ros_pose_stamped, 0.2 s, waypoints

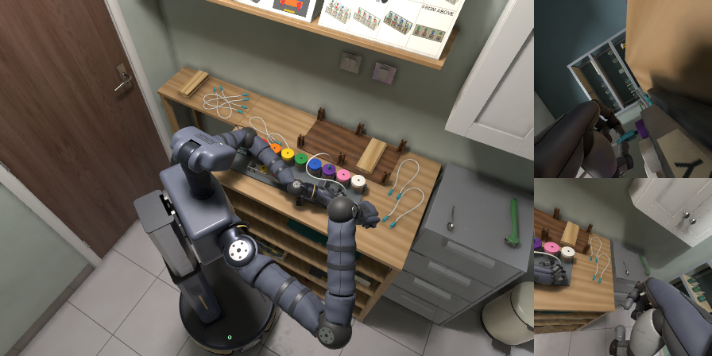R 418 -324 1227, 0 0 -100, 100 0 0, 15, tips 17 26 107, 17 68 108, 6 44 74, -10 40 66, -22 39 60. L 599 -114 953, 98 -10 -15, 10 99 -1, 2, tips 17 -34 106, 18 -57 108, 6 -45 62, -10 -43 55, -22 -42 50. Base. Camera -63 -646 2204, 27 51 -81, 86 -50 -3
right_pose: {position: {x: 0.4183, y: -0.3239, z: 1.2270}, orientation: {x: 0.706, y: 0.708, z: 0.002, w: 0.000}}
right_gripper: {position: 0.0152}
right_thumb: {thumb_x: 0.0171, thumb_y: 0.0258, thumb_z: 0.1067}
right_index: {index_x: 0.0172, index_y: 0.0682, index_z: 0.1080}
right_middle: {middle_x: 0.0060, middle_y: 0.0437, middle_z: 0.0742}
right_ring: {ring_x: -0.0098, ring_y: 0.0399, ring_z: 0.0660}
right_little: {little_x: -0.0216, little_y: 0.0394, little_z: 0.0599}
left_pose: {position: {x: 0.5988, y: -0.1138, z: 0.9525}, orientation: {x: 0.036, y: 0.759, z: -0.037, w: 0.649}}
left_gripper: {position: 0.0018}
left_thumb: {thumb_x: 0.0175, thumb_y: -0.0343, thumb_z: 0.1059}
left_index: {index_x: 0.0184, index_y: -0.0571, index_z: 0.1080}
left_middle: {middle_x: 0.0063, middle_y: -0.0451, middle_z: 0.0623}
left_ring: {ring_x: -0.0105, ring_y: -0.0431, ring_z: 0.0555}
left_little: {little_x: -0.0220, little_y: -0.0423, little_z: 0.0502}
base: {forward: 0.0000, left: 0.0000, turn_left: 0.000}

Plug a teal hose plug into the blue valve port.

right_pose: {position: {x: 0.4187, y: -0.3238, z: 1.2267}, orientation: {x: 0.706, y: 0.708, z: 0.002, w: 0.000}}
right_thumb: {thumb_x: 0.0168, thumb_y: 0.0256, thumb_z: 0.1064}
right_middle: {middle_x: 0.0060, middle_y: 0.0438, middle_z: 0.0744}
right_ring: {ring_x: -0.0098, ring_y: 0.0398, ring_z: 0.0660}
right_little: {little_x: -0.0213, little_y: 0.0394, little_z: 0.0593}
left_pose: {position: {x: 0.5988, y: -0.1137, z: 0.9508}, orientation: {x: 0.036, y: 0.760, z: -0.037, w: 0.648}}
left_gripper: {position: 0.0000}
left_thumb: {thumb_x: 0.0185, thumb_y: -0.0433, thumb_z: 0.1019}
left_index: {index_x: 0.0214, index_y: -0.0461, index_z: 0.1010}
left_middle: {middle_x: 0.0064, middle_y: -0.0443, middle_z: 0.0630}
left_ring: {ring_x: -0.0107, ring_y: -0.0432, ring_z: 0.0553}
left_little: {little_x: -0.0218, little_y: -0.0423, little_z: 0.0501}
